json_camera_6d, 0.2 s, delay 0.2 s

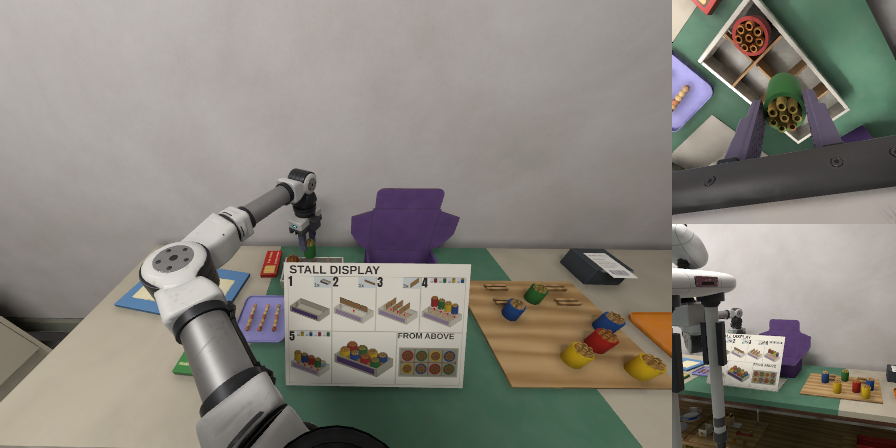R -93 65 751, 1 81 58, 49 -51 71, 38. Base. Camera 1481, 0 -81 -58
{"arm": {"position": [-0.093, 0.065, 0.751], "rotation": [-0.871, -0.281, 0.403, 0.491, -0.509, 0.707], "gripper": 0.038}, "base": [0.000, 0.000, 0.000]}

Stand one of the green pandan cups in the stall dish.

{"arm": {"position": [-0.107, 0.094, 0.782], "rotation": [-0.871, -0.284, 0.401, 0.491, -0.509, 0.707], "gripper": 0.034}, "base": [0.000, 0.000, 0.000]}
